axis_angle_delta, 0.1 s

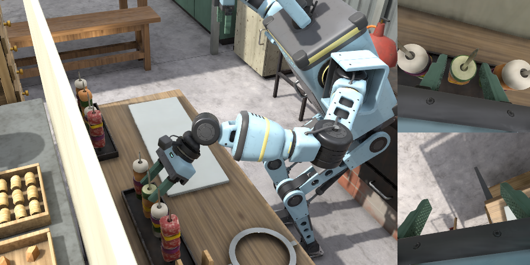R 363 -231 237, 0 0 -100, 0 100 0, 110. L 727 498 117, 69 15 -70, 22 -98 1, 52. Base. Camera 771 1260 848, -17 -79 -59, -98 20 2

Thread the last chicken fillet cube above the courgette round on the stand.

left position: -0.5 -0.1 0.3
base: 0.0 0.0 0.0
